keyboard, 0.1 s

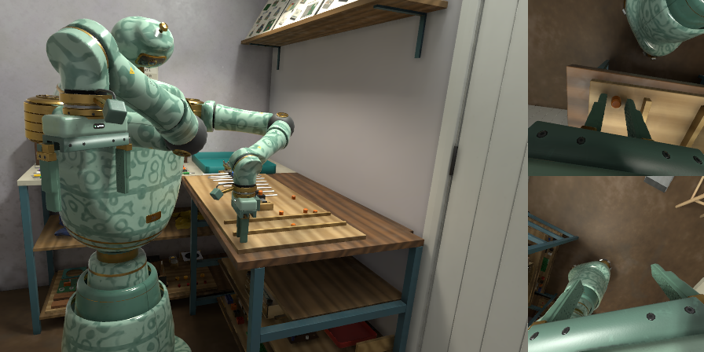R -259 169 539, 0 100 0, -47 0 -89, 110. L -40 405 968, 0 100 0, -29 0 96, 30. Base. Camera 440, 1 23 97, 100 -6 0

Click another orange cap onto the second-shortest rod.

L> f1
